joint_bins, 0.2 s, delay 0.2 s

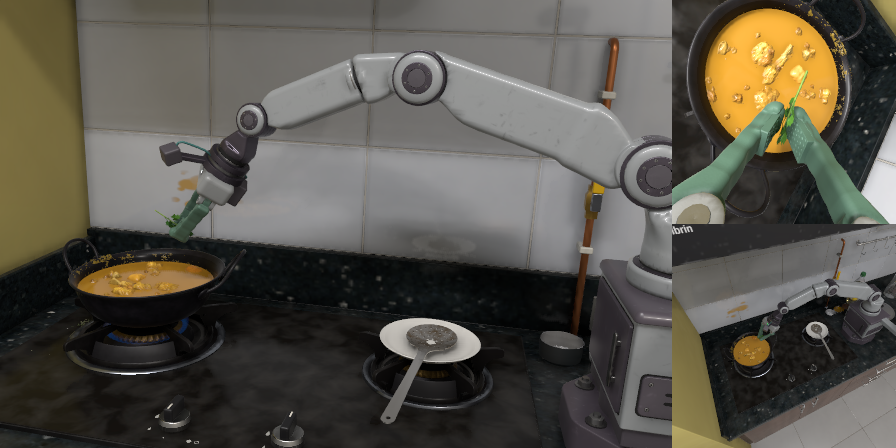R joints 8 67 46 4 32 145, 688 -91 1112, 58 -5 -81, 32 -91 28, 3. Camera 271 777 1373, 19 -95 -25, -98 -21 4

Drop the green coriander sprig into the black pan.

127 138 124 125 117 149 7
